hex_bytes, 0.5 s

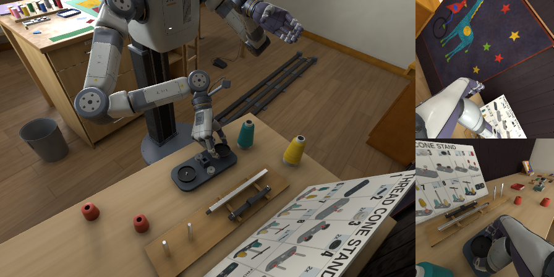R 54 556 481, 53 82 -22, -39 0 -92, 34, tips 15 12 124, 15 77 125, 6 45 63, -10 43 56, -22 41 51. L 225 253 708, -4 2 -100, -97 -22 4, 96, tips 15 12 123, 21 -106 124, 4 -106 125, -13 -107 122, -28 -104 102. Base. Camera 601, 2 73 69, 100 -2 0

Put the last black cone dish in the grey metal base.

7B8801865800800800CD3800800800800800800800800800800800800800800800800800800800800800000800800800800800800800800800800800800800800800800800800
